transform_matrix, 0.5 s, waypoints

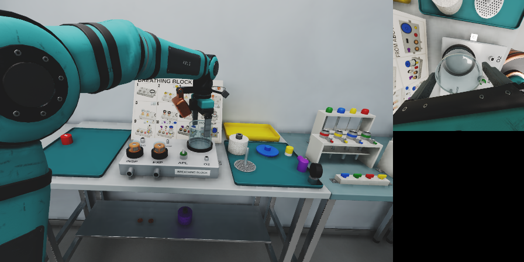R 588 -479 131, 0 0 -100, -100 -7 0, 106. Camera -76 -241 436, 86 -29 -41, -30 -95 4
matrix: 0.067 -0.998 0.004 0.588 -0.998 -0.067 -0.002 -0.479 0.002 -0.004 -1.000 0.131; gripper: 0.106

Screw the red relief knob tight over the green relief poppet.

matrix: 0.063 -0.998 -0.002 0.612 -0.998 -0.063 0.002 -0.435 -0.002 0.002 -1.000 0.191
